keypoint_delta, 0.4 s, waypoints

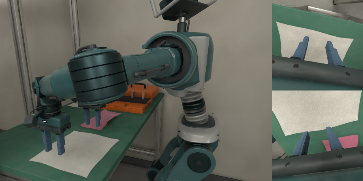R -188 320 702, 0 100 -1, -94 0 35, 42. L -263 320 501, 1 100 0, -94 0 35, 42. Base. Camera 389, 0 24 97, 100 0 0

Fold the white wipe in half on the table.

R499554508 L501554507500500498500499498 B500500500
